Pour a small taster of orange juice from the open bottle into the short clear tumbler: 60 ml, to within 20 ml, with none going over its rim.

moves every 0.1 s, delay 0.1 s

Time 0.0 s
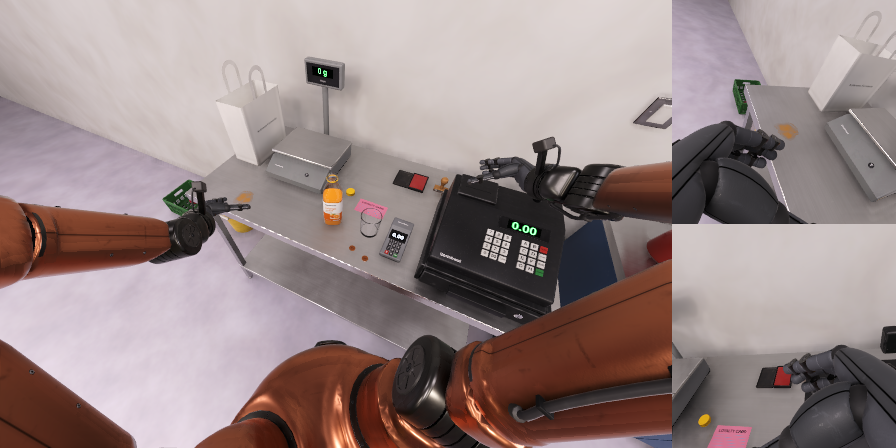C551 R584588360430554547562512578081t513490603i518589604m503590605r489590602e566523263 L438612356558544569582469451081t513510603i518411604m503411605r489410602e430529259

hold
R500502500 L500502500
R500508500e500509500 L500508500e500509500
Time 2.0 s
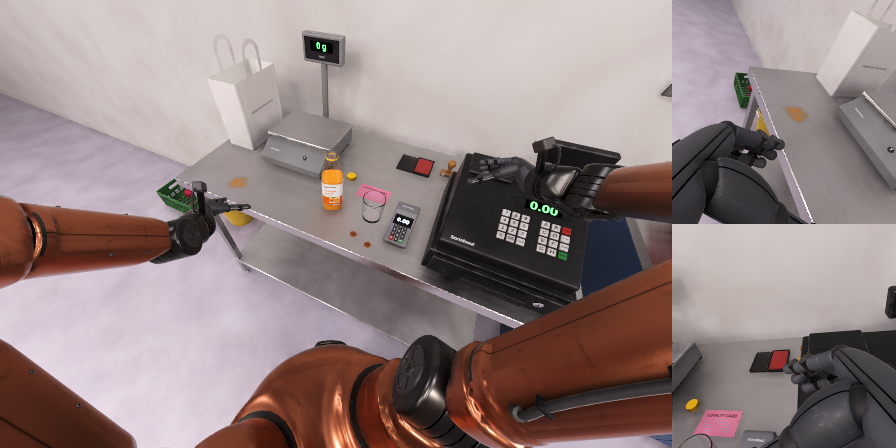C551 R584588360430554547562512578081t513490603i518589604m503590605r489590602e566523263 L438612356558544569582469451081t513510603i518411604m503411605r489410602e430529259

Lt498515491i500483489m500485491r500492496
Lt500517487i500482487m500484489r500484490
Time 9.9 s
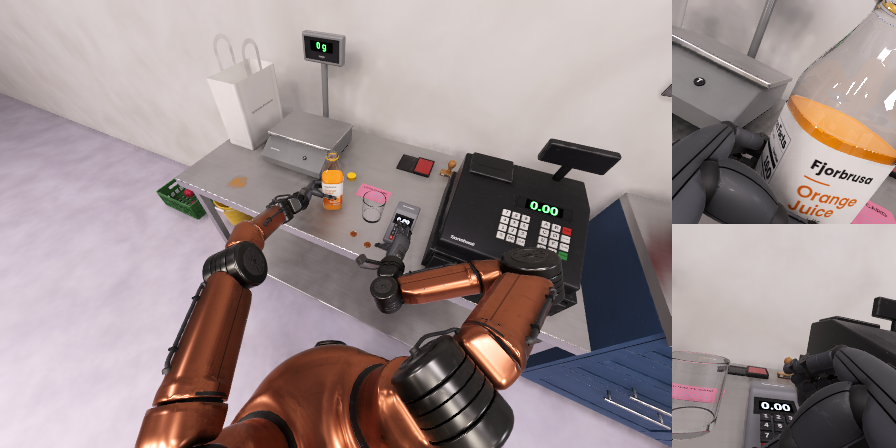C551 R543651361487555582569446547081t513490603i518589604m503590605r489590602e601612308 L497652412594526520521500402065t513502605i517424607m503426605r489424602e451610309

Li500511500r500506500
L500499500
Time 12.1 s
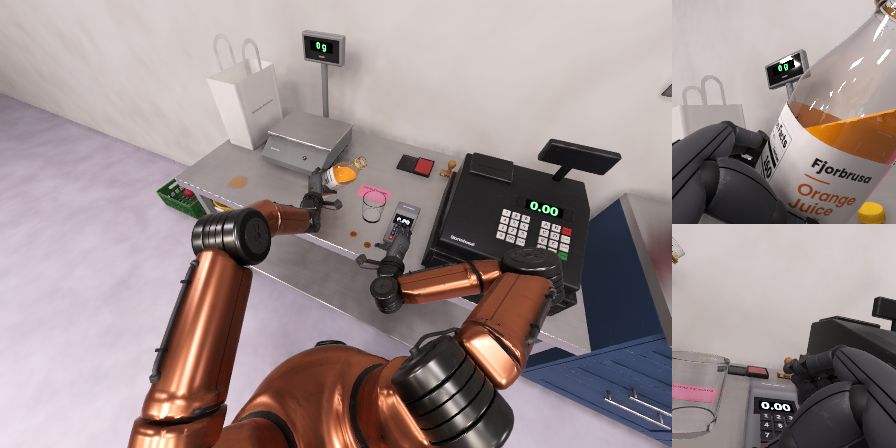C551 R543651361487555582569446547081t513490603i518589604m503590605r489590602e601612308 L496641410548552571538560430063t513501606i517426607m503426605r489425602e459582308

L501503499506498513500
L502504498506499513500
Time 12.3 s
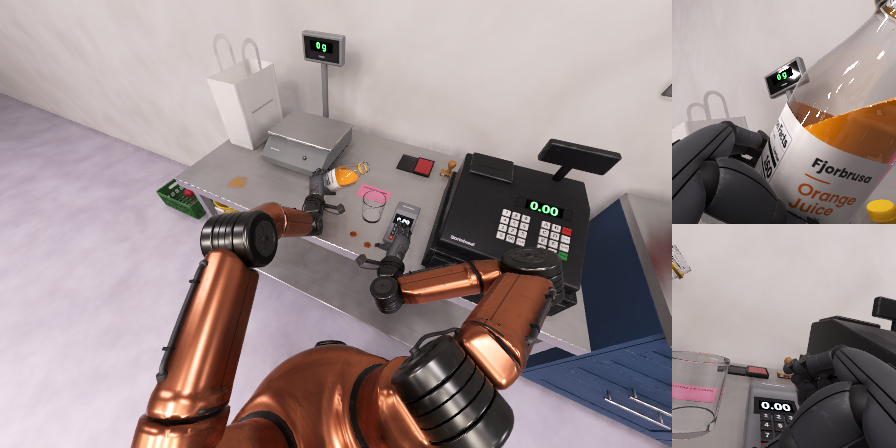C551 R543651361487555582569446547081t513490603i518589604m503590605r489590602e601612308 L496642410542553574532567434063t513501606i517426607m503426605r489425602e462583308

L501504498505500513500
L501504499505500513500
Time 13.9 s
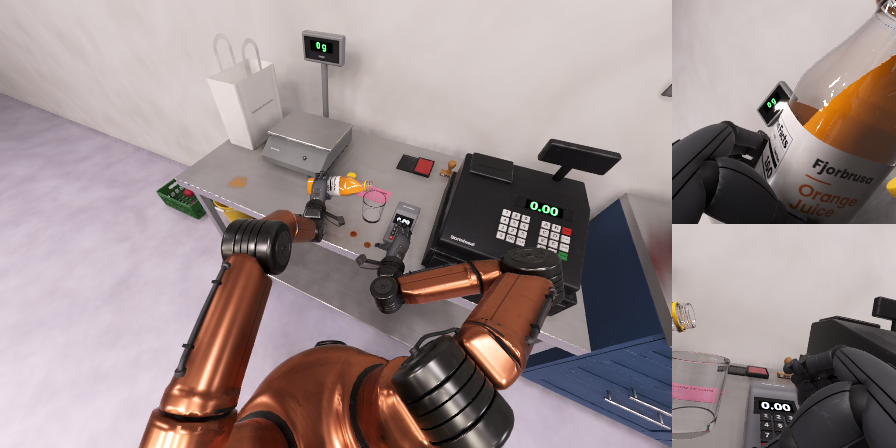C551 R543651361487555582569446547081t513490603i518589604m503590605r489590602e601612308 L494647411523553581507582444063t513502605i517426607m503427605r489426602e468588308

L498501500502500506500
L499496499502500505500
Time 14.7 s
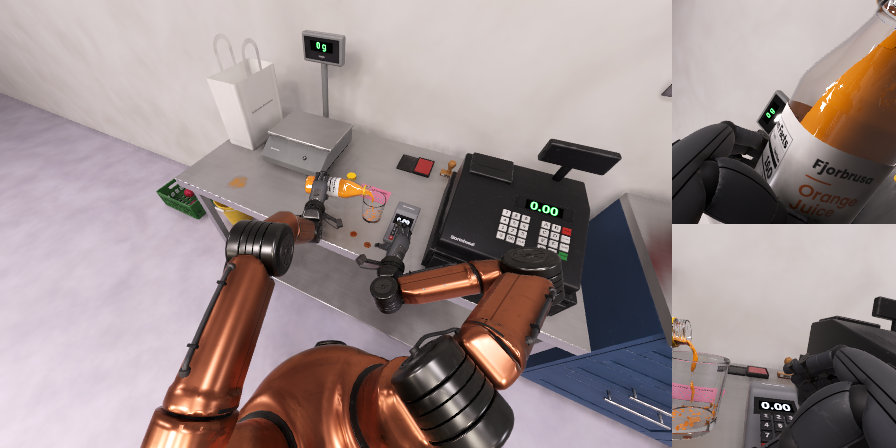C551 R543651361487555582569446547081t513490603i518589604m503590605r489590602e601612308 L493647411518552583498585447063t513502605i517427606m503427605r489426602e469590308

hold
hold
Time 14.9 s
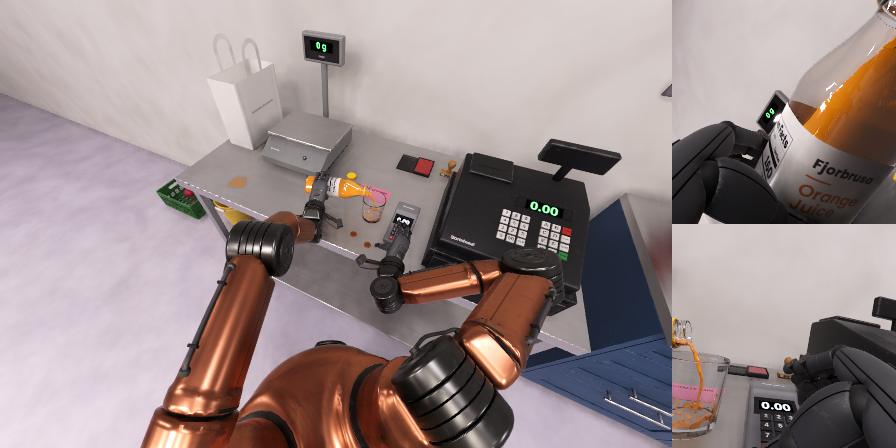C551 R543651361487555582569446547081t513490603i518589604m503590605r489590602e601612308 L494647411517552583497585447063t513502605i517427606m503427605r489426602e469590308

hold
L499496498
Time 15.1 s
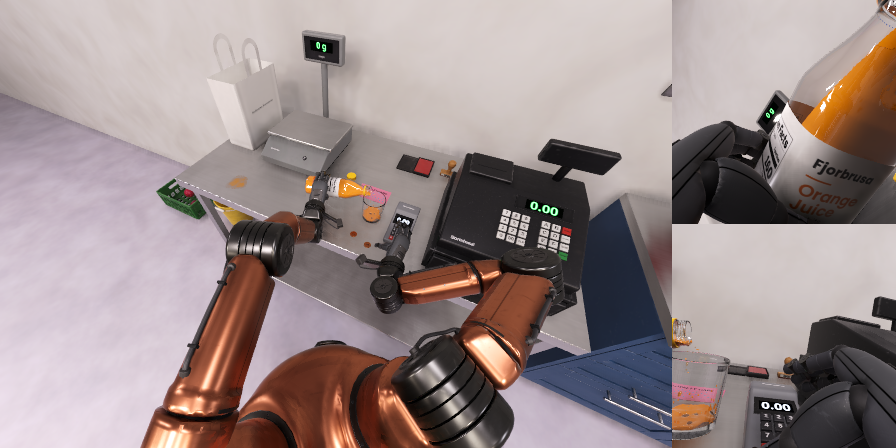C551 R543651361487555582569446547081t513490603i518589604m503590605r489590602e601612308 L494647411517552583497585447063t513502605i517427606m503427605r489426602e469590308

hold
hold
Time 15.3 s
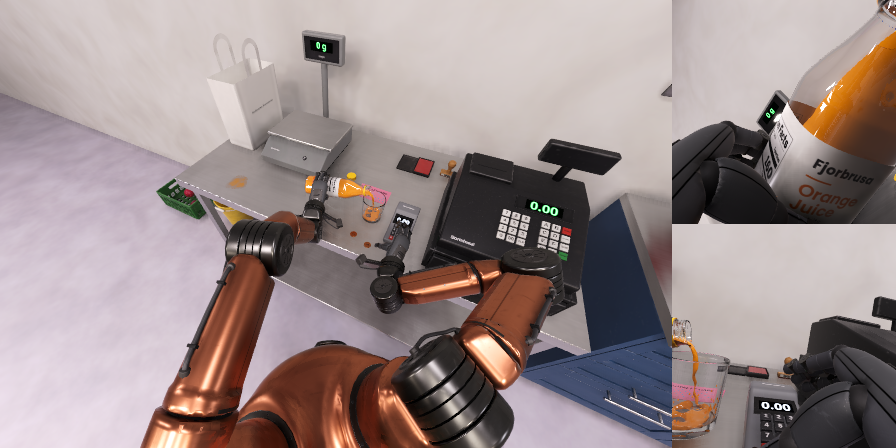C551 R543651361487555582569446547081t513490603i518589604m503590605r489590602e601612308 L493646411517552583498585447063t513502605i517427606m503427605r489426602e469589308

hold
hold
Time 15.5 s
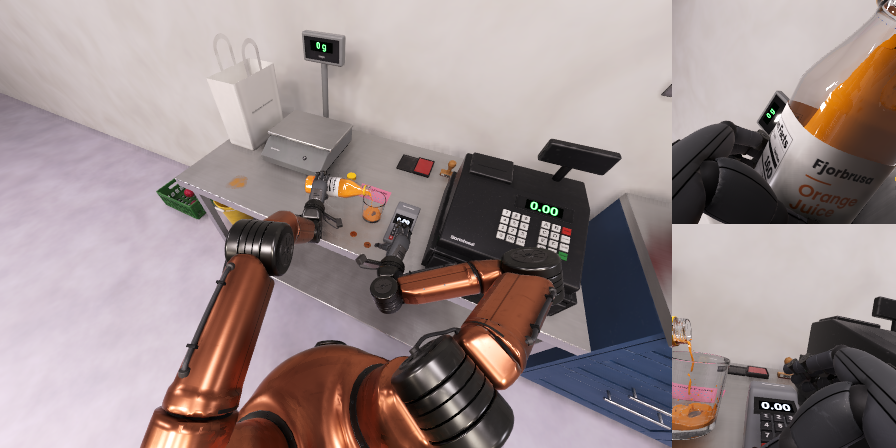C551 R543651361487555582569446547081t513490603i518589604m503590605r489590602e601612308 L493646411517552583498585447063t513502605i517427606m503427605r489426602e469589308

hold
hold
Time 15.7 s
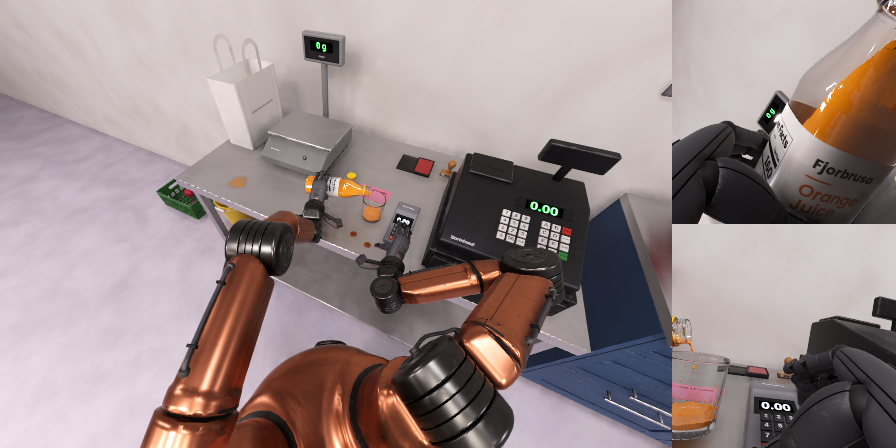C551 R543651361487555582569446547081t513490603i518589604m503590605r489590602e601612308 L493646411517552583497585447063t513502605i517427606m503427605r489426602e469589308

hold
L500497499
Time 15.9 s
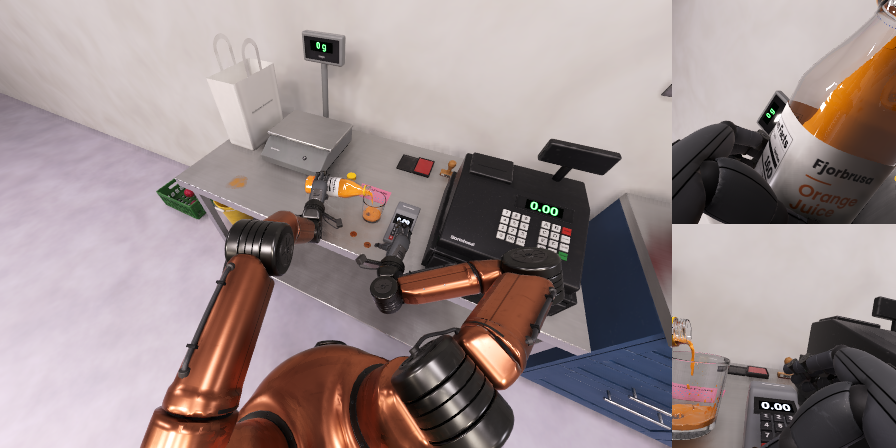C551 R543651361487555582569446547081t513490603i518589604m503590605r489590602e601612308 L493646411517552583497585447063t513502605i517427606m503427605r489426602e469589308

hold
hold
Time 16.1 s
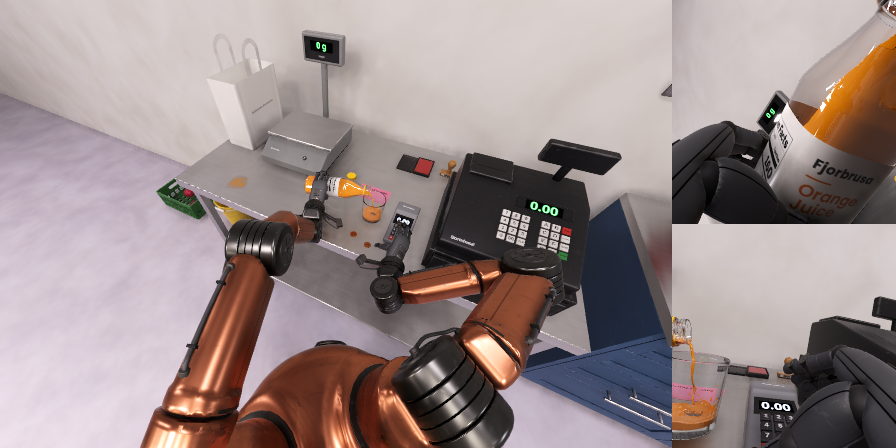C551 R543651361487555582569446547081t513490603i518589604m503590605r489590602e601612308 L493646411517552583498585447063t513502605i517427606m503427605r489426602e469589308

hold
hold
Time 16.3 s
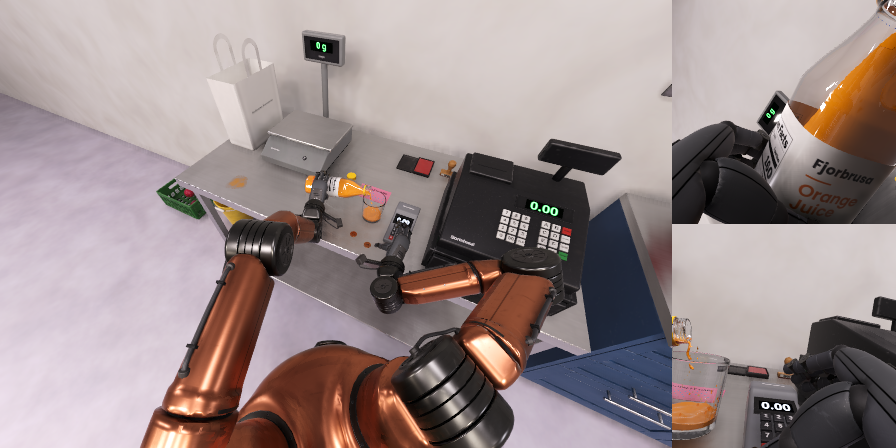C551 R543651361487555582569446547081t513490603i518589604m503590605r489590602e601612308 L493646411517552583497585447063t513502605i517427606m503427605r489426602e469589308

hold
L500497498501500501500
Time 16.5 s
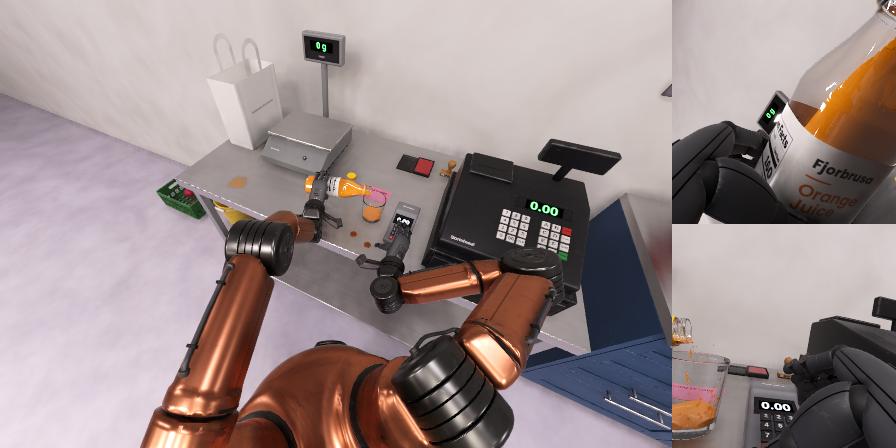C551 R543651361487555582569446547081t513490603i518589604m503590605r489590602e601612308 L493646411517552583497585447063t513502605i517427606m503427605r489426602e469589308

L500496498
L500496499
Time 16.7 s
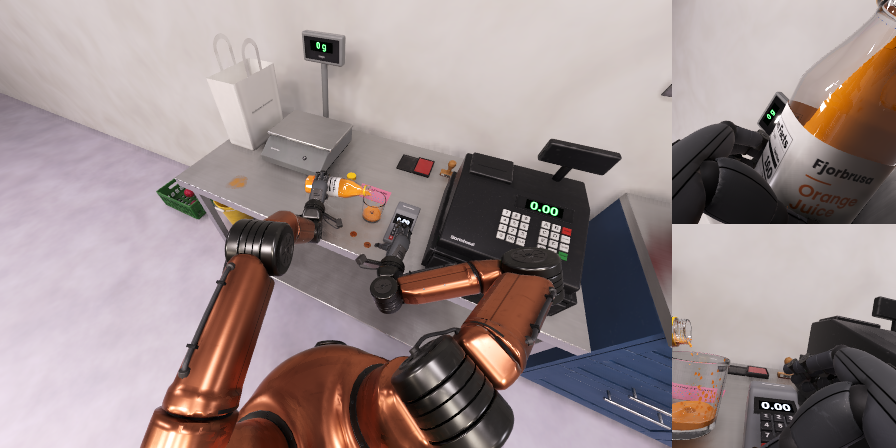C551 R543651361487555582569446547081t513490603i518589604m503590605r489590602e601612308 L493646411517552584497585448063t513502605i517427606m503427605r489426602e469589308

L500497499500500500500
hold
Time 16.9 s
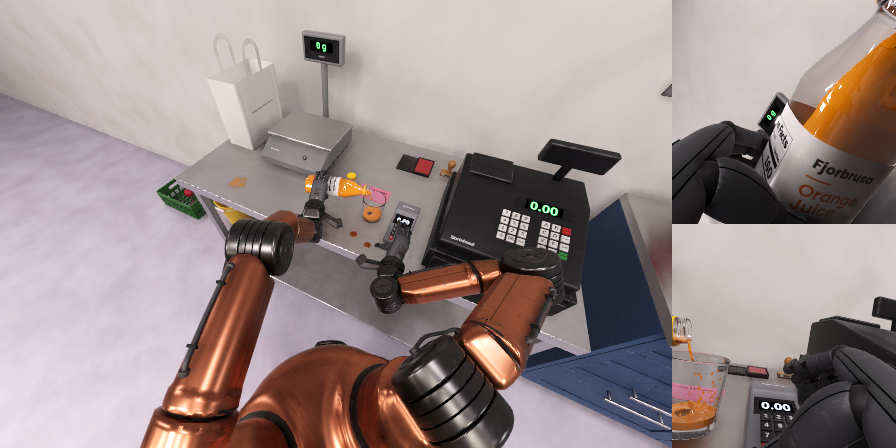C551 R543651361487555582569446547081t513490603i518589604m503590605r489590602e601612308 L493646411517552584496585448063t513502605i517427606m503427605r489426602e469589308

hold
hold
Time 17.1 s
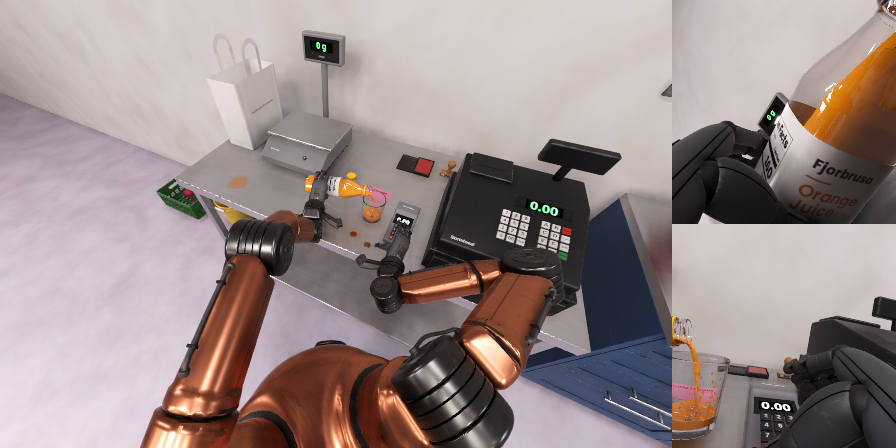C551 R543651361487555582569446547081t513490603i518589604m503590605r489590602e601612308 L493646411517552584496585448063t513502605i517427606m503427605r489426602e469589308

hold
hold
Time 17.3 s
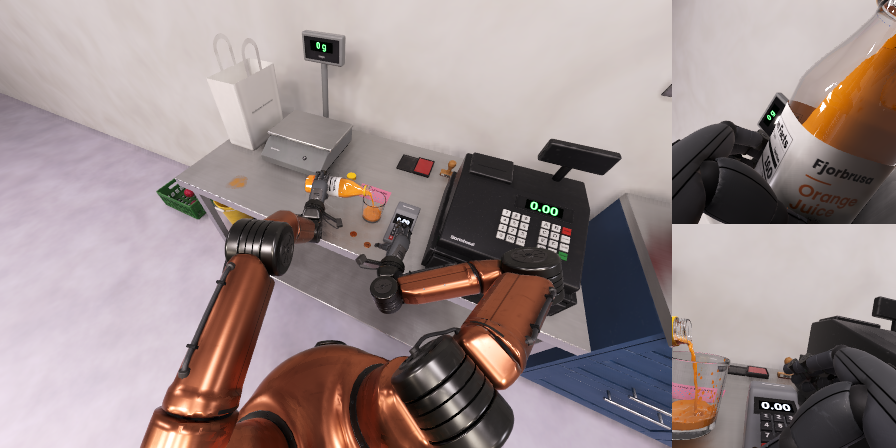C551 R543651361487555582569446547081t513490603i518589604m503590605r489590602e601612308 L493646411517552584496585448063t513502605i517427606m503427605r489426602e469589308

hold
hold
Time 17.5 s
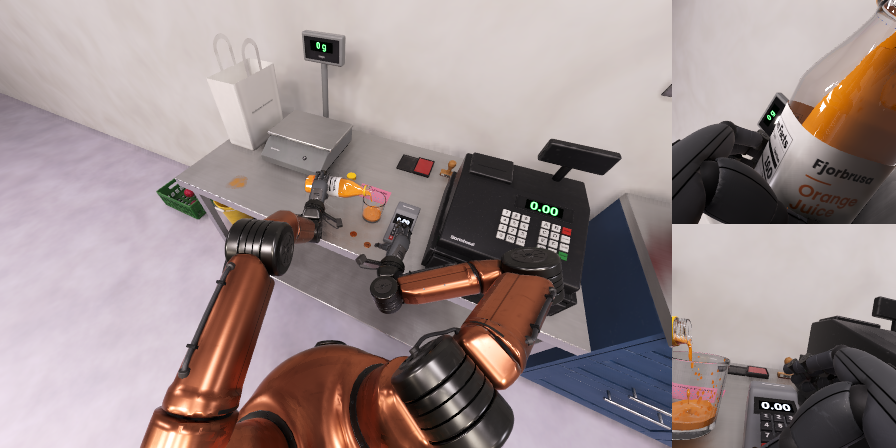C551 R543651361487555582569446547081t513490603i518589604m503590605r489590602e601612308 L493646411517552584496585448063t513502605i517427606m503427605r489426602e469589308

L500497499500500500500
L500496499500500501500
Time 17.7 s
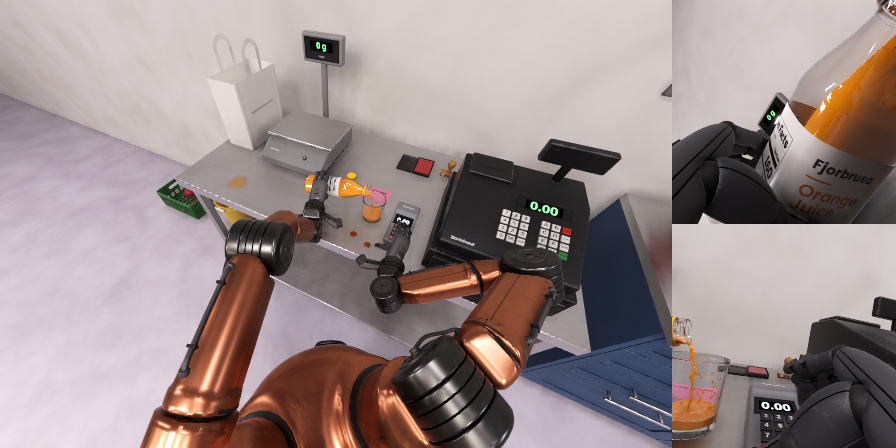C551 R543651361487555582569446547081t513490603i518589604m503590605r489590602e601612308 L493646411517552584496585448063t513502605i517427606m503427605r489426602e469589308

hold
hold
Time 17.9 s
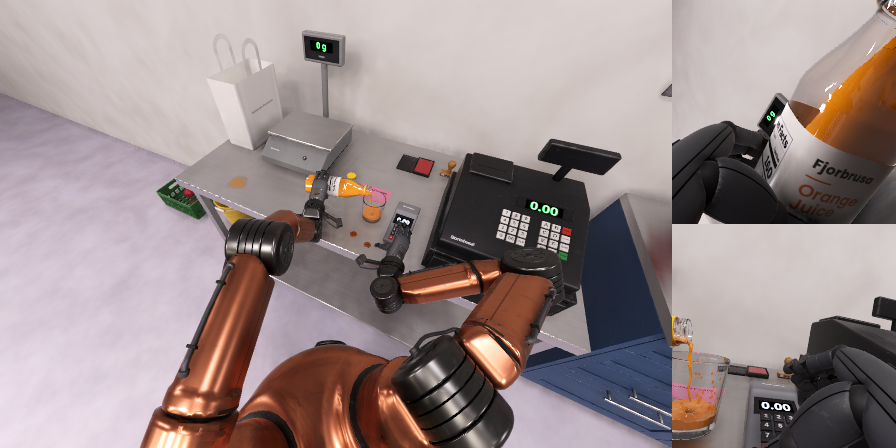C551 R543651361487555582569446547081t513490603i518589604m503590605r489590602e601612308 L493645411516552584495585448063t513502605i517427606m503427605r489426602e469588308

hold
hold
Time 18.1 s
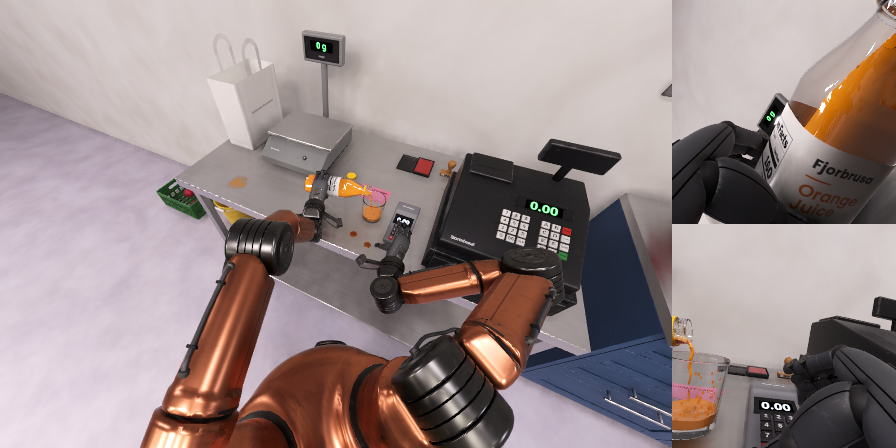C551 R543651361487555582569446547081t513490603i518589604m503590605r489590602e601612308 L493645411516552584495585448063t513502605i517427606m503427605r489426602e470588308

hold
hold
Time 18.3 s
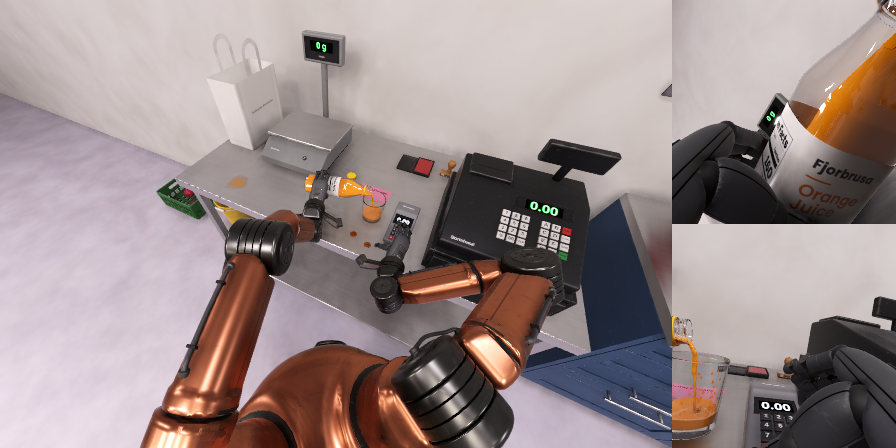C551 R543651361487555582569446547081t513490603i518589604m503590605r489590602e601612308 L493645411516552584495585448063t513502605i517427606m503427605r489426602e470588308

L500497499501500500500
L500496499501500501500
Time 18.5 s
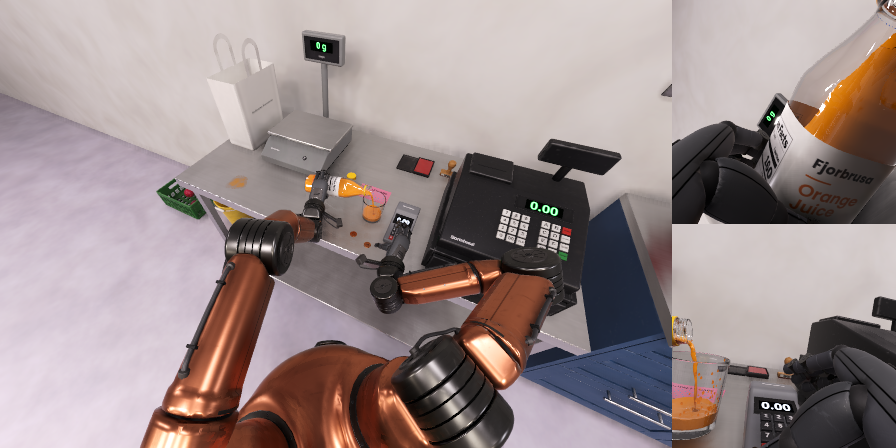C551 R543651361487555582569446547081t513490603i518589604m503590605r489590602e601612308 L493645411516552584495585448063t513502605i517427606m503427605r489426602e470588308

hold
hold
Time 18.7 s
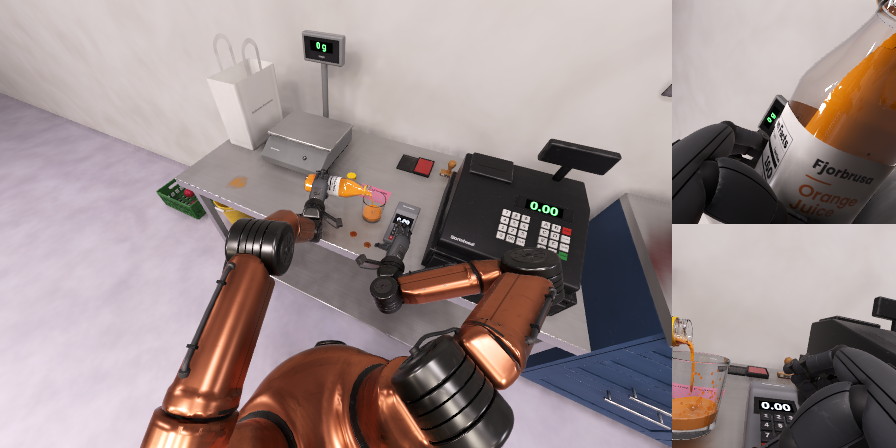C551 R543651361487555582569446547081t513490603i518589604m503590605r489590602e601612308 L493645411515552584494586449063t513502605i517427606m503427605r489426602e470588308

hold
hold
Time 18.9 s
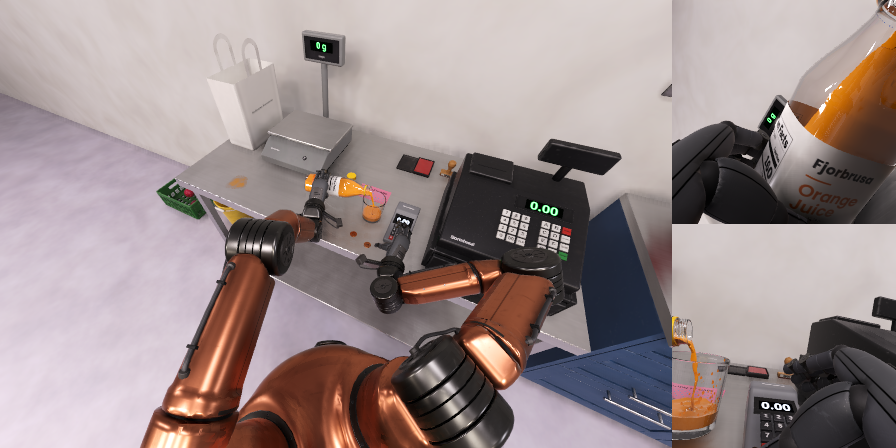C551 R543651361487555582569446547081t513490603i518589604m503590605r489590602e601612308 L493645411515552584494586448063t513502605i517427606m503427605r489426602e470588308

hold
hold
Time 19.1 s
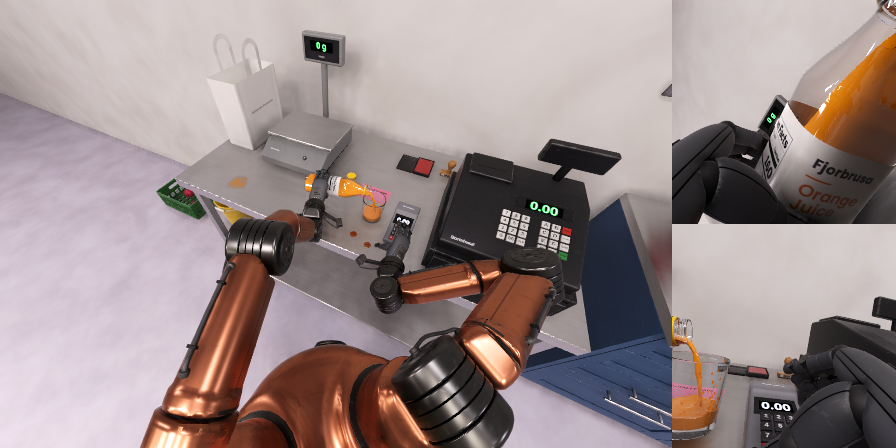C551 R543651361487555582569446547081t513490603i518589604m503590605r489590602e601612308 L493645411515552584494586448063t513502605i517427606m503427605r489426602e470588308

hold
L500503499499500496500
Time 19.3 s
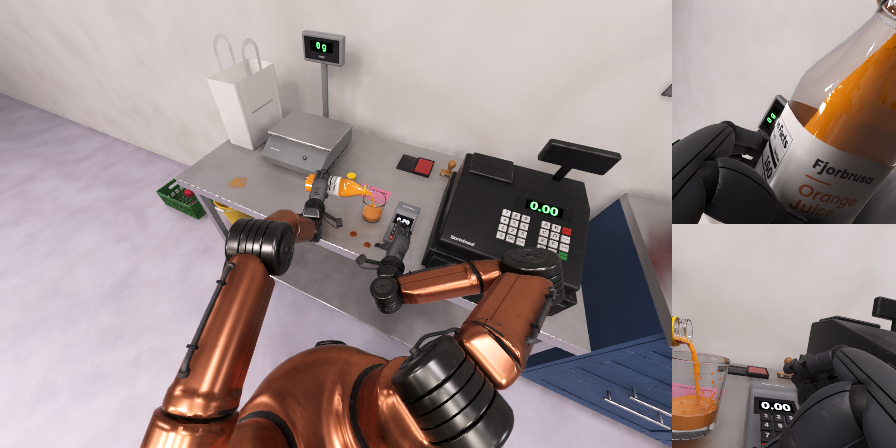C551 R543651361487555582569446547081t513490603i518589604m503590605r489590602e601612308 L493645411515552584494586448063t513502605i517427606m503427605r489426602e470588308

L500506499497500492500
L501501498495500489500
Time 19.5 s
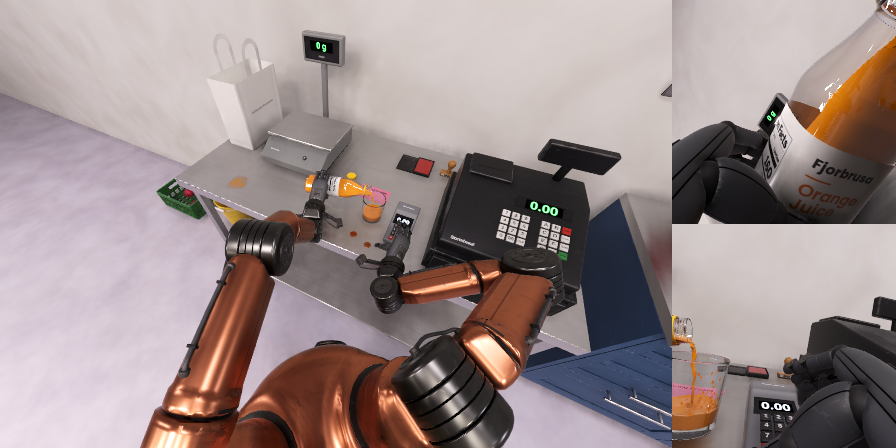C551 R543651361487555582569446547081t513490603i518589604m503590605r489590602e601612308 L494646411517552583498585447063t513502605i517427606m503427605r489426602e469589308

L501492498495500486500
L502495498495500485500
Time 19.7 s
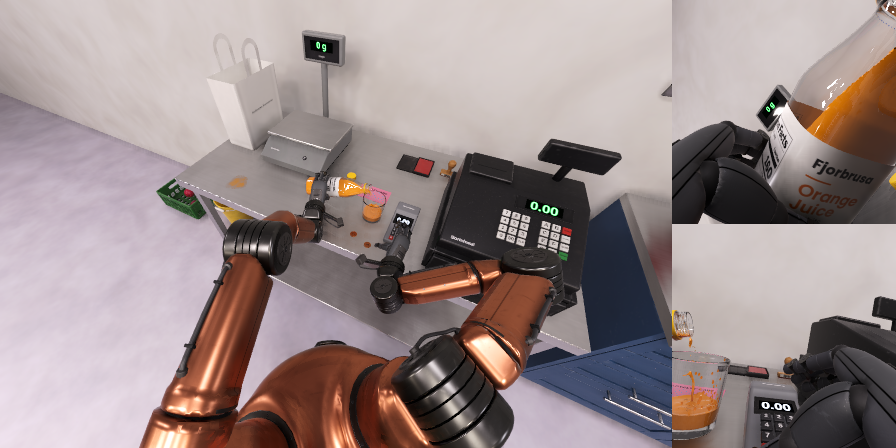C551 R543651361487555582569446547081t513490603i518589604m503590605r489590602e601612307 L494646411522554582505583444063t513502605i517427606m503427605r489426602e468589308

L503501498494500485500
L501497499494500485500
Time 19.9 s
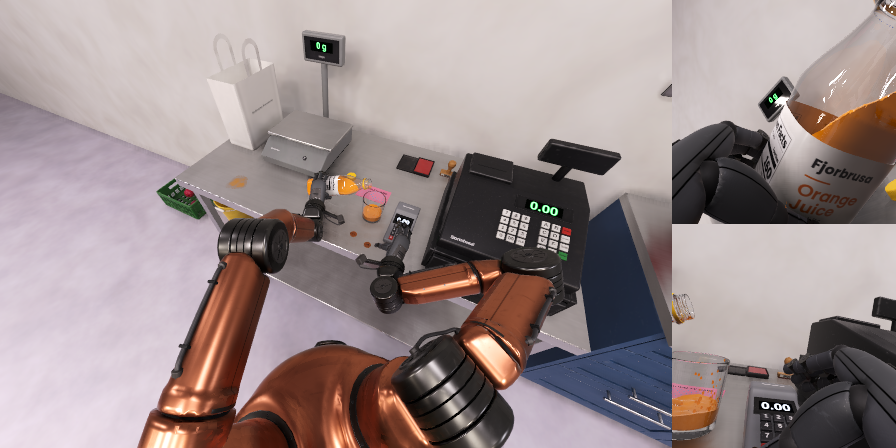C551 R543651361487555582569446547081t513490603i518589604m503590605r489590602e601612308 L495646411528554579515579441063t513502605i517427606m503427605r489426602e467588309

L498489499494500485500
L497486499494500485500
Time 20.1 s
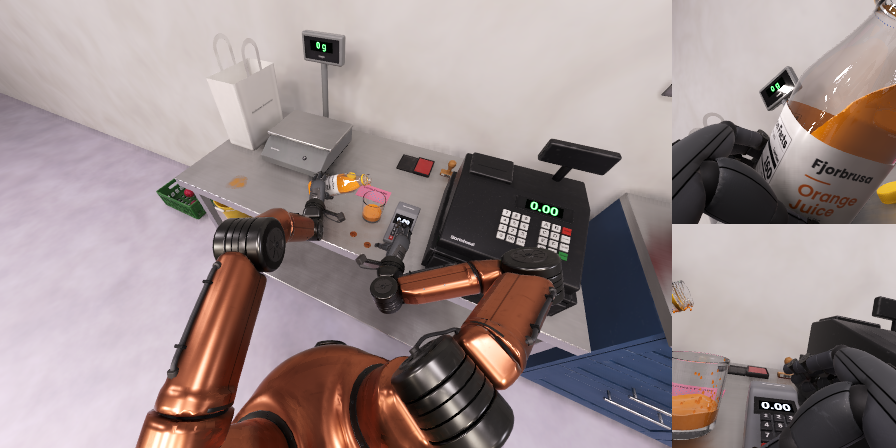C551 R543651361487555582569446547081t513490603i518589604m503590605r489590602e601612307 L495646410534554577524574437063t513502605i517427606m503427605r489426602e465587308

L497487499494501485500
L498490500493502485500
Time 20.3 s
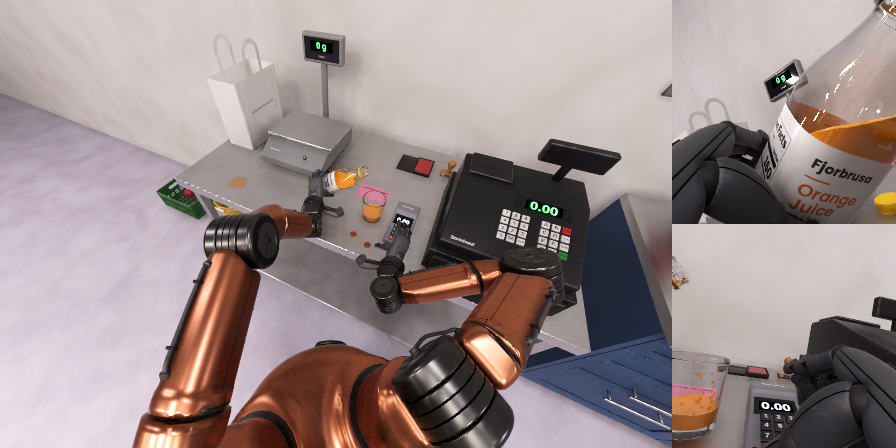C551 R543651361487555582569446547081t513490603i518589604m503590605r489590602e601612308 L495643411541553574532568434063t513502605i517427606m503427605r489426602e463585309

L499491501493503486500
L499493500492505487500
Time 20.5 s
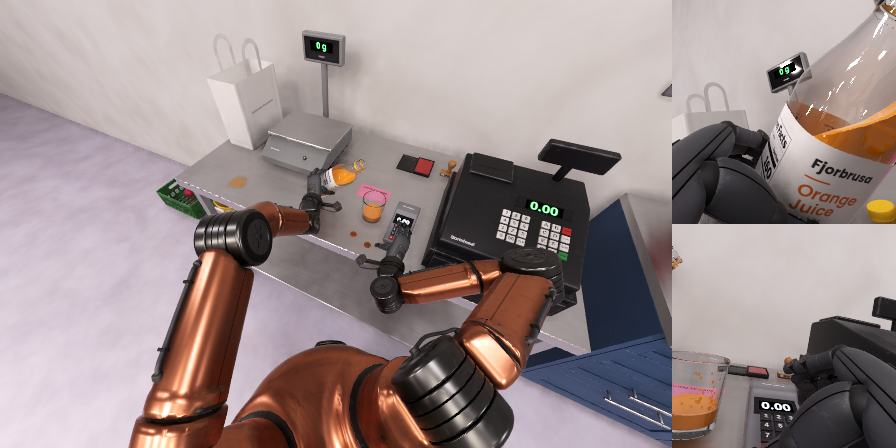C551 R543651361487555582569446547081t513490603i518589604m503590605r489590602e601612308 L495641411548552571538560430063t513502605i517427606m503427605r489426602e460583308

L499494500492506487500
L499496501492506487500
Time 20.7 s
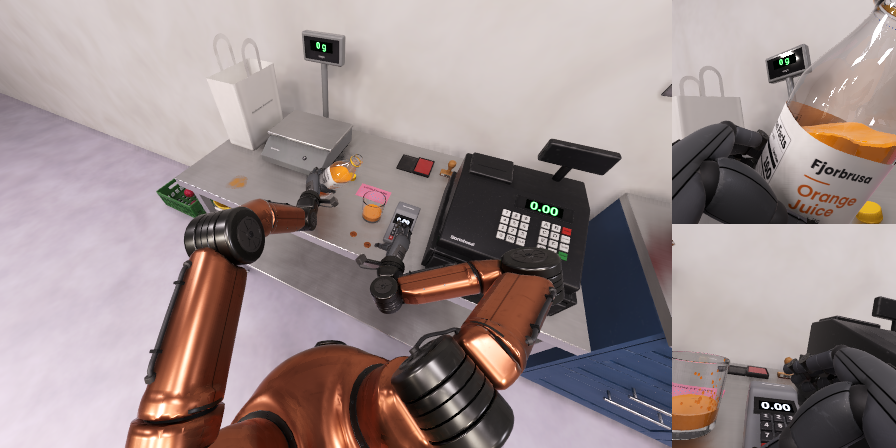C551 R543651361487555582569446547081t513490603i518589604m503590605r489590602e601612308 L495640411556551565540552425063t513502605i517427606m503427605r489426602e456582308

L500497501492507488500
L500498501492508488500
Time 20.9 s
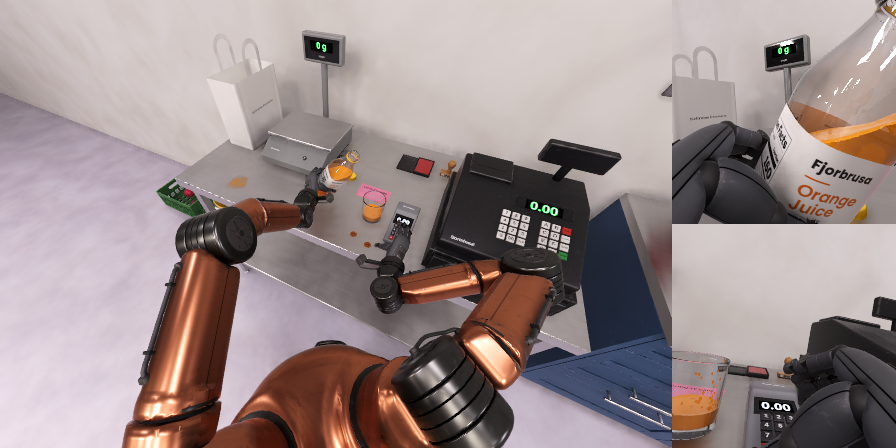C551 R543651361487555582569446547081t513490603i518589604m503590605r489590602e601612308 L495640411564549559541543420063t513502605i517427606m503427605r489426602e453582308

L500499500492508488500
L500499500492509489500
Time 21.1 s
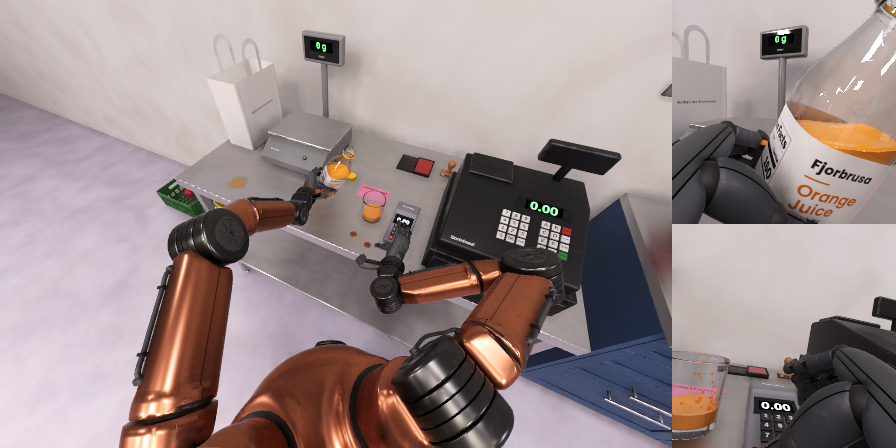C551 R543651361487555582569446547081t513490603i518589604m503590605r489590602e601612308 L495640411572546552540534415062t512502605i517427606m503427605r489426602e449584308

L501500501492509489500
L501501501492509489500e486521500
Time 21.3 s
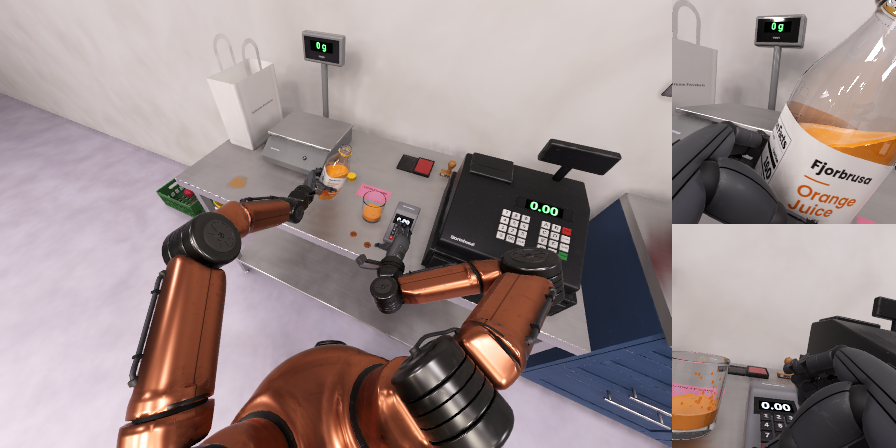C551 R543651361487555582569446547081t513490603i518589604m503590605r489590602e601612308 L496640411579543544536526410062t512501605i517427606m503427605r489426602e444587308

L500501501492509489500
L500502502492508489500e501517501
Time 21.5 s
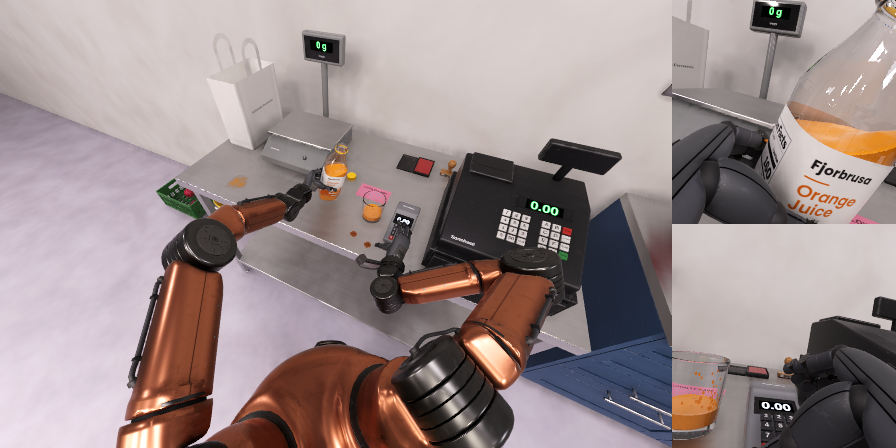C551 R543651361487555582569446547081t513490603i518589604m503590605r489590602e602612308 L497640411585538536532518407062t512501605i517427606m503427605r489426602e441592308

L499504502492507489500
L503510500493507490500
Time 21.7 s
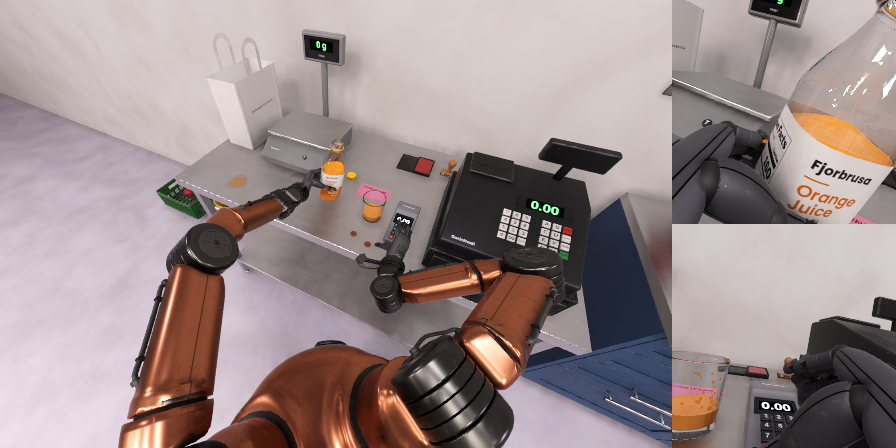C551 R543651361487555582569446547081t513490603i518589604m503590605r489590602e602611308 L496640412590533529528509404062t512501605i517427606m503426605r489426602e441596308

L502516500494506492500
L502517500496504495500
